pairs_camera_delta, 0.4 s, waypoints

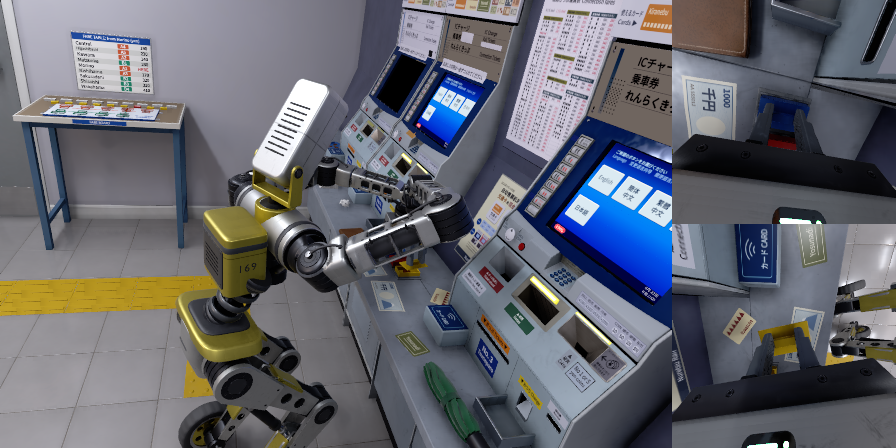R 222 100 1273, -1 96 27, -88 12 -46, 29. L 206 69 1574, -14 79 60, 97 -1 24, 29. Base. Camera 778, 11 -89 -44

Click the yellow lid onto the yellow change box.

R: position x=+1 y=+0 z=+1 rotation rx=-0.1 ry=+0.0 rz=+0.1 grip=-5 | L: position x=-1 y=+13 z=+6 rotation rx=-0.1 ry=-0.2 rz=+0.4 grip=-5 | base forward=+0 left=+0 turn_left=+0.0
